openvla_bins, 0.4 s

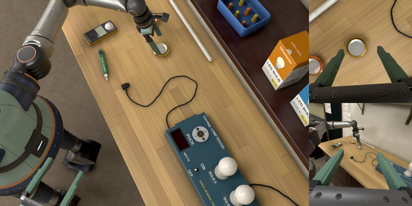R -231 170 817, 39 -77 51, 92 35 -18, 80. L 16 -243 1290, 34 39 85, -5 91 -40, 80. Camera 1167, 1 -39 -92

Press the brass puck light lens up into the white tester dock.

128 128 128 128 128 128 255 132 134 143 129 124 128 255
